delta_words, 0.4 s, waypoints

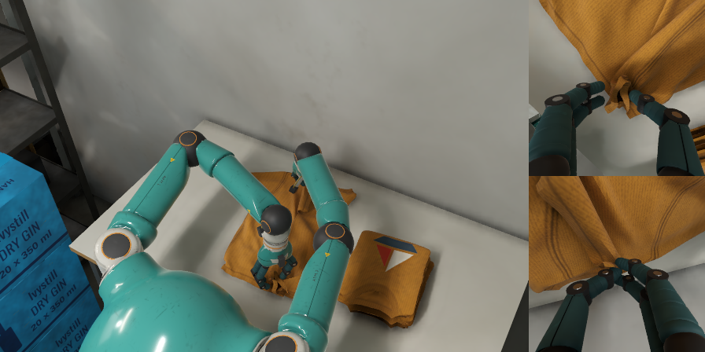R 67 1279 1289, 2 88 48, -84 -25 48, 0, tips 0 -1 144, 12 6 147, -12 -3 145. L -37 1287 941, -6 100 2, 91 5 42, 34, tips 0 26 145, 12 -25 146, -12 -25 146. Camera 1327, -3 70 72, 100 5 0

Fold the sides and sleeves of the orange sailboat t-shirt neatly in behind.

R right 0 cw 1t500526481i500474485m500481488 L left 4 up 3 near 1 cw 4 open 3t500501500i500499501m500498501
